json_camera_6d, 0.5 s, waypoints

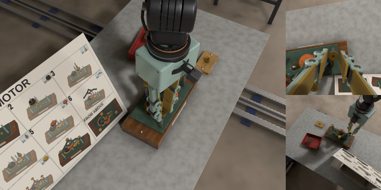R 53 37 818, 0 58 81, -74 55 -39, 32. Camera 834, 0 -58 -81
{"arm": {"position": [0.053, 0.037, 0.818], "rotation": [0.671, 0.603, -0.431, -0.741, 0.547, -0.388], "gripper": 0.032}}

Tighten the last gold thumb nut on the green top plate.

{"arm": {"position": [0.053, 0.037, 0.818], "rotation": [1.000, 0.013, -0.008, -0.015, 0.816, -0.578], "gripper": 0.032}}
